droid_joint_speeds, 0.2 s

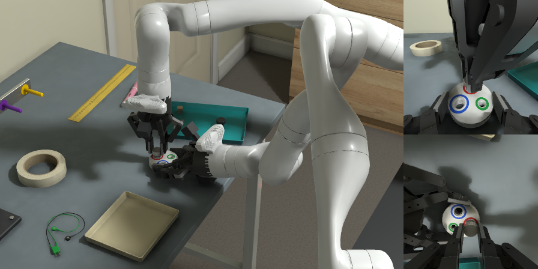R joints 23 68 -34 32 31 85 67, 653 26 854, 0 1 -100, 95 30 0, 23. L joints 58 59 14 113 -50 -54 -2, 621 27 821, 93 -1 -37, -1 -100 0, 69. Camera -96 1053 1813, 42 -69 -59, -85 -52 0

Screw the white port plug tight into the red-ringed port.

[0.00, 0.00, 0.00, 0.01, 0.00, -0.01, -1.06, 0.82, 0.00, 0.00, 0.00, 0.00, 0.00, 0.00, 0.00, 0.29]
